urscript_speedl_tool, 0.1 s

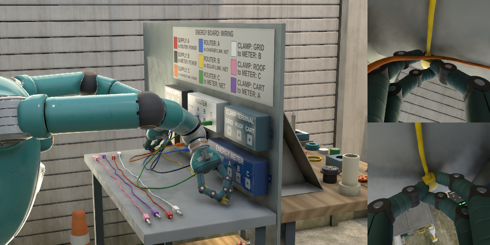R 100 487 1401, 36 74 -56, 93 -27 24, 0, tips 0 -8 143, 12 15 147, -12 -5 140. L -118 489 1979, -15 74 65, -84 25 -48, 0, tips 0 10 144, 12 -15 147, -12 3 142. Base. Camera 510, 0 19 98, 100 1 0

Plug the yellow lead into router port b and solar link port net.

speedl(in_tool([-0.045, -0.031, -0.060, 0.00, 0.00, 0.00]), a=5) # right
rq_move(255) # right
set_thumb([0.000, 0.000, 0.000]) # right
set_index([0.000, 0.000, 0.000]) # right
set_middle([0.000, 0.000, 0.000]) # right
speedl(in_tool([-0.051, 0.031, -0.061, 0.00, 0.00, 0.00]), a=5) # left
rq_move(255) # left
set_thumb([0.000, 0.000, 0.000]) # left
set_index([0.000, 0.000, 0.000]) # left
set_middle([0.000, 0.000, 0.000]) # left
set_base([0.000, 0.000, 0.00])
